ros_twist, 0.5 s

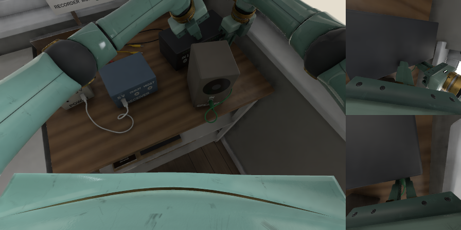R 666 -208 830, 7 6 -100, 55 -84 -1, 13. L 642 -85 891, 30 -45 -84, 23 -82 52, 0. Base. Head 0 66. Camera 148 0 1287, 41 0 -91, 1 -100 0

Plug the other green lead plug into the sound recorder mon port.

right_twist: {linear: {x: 0.004, y: 0.001, z: 0.000}, angular: {x: -0.01, y: 0.00, z: 0.01}}
right_gripper: {position: 0.000}
left_twist: {linear: {x: 0.000, y: 0.000, z: 0.000}, angular: {x: 0.00, y: 0.00, z: 0.00}}
left_gripper: {position: 0.000}
cmd_vel: {linear: {x: 0.000, y: 0.000}, angular: {z: 0.000}}
head: {pan: 0.00, tilt: 0.00}
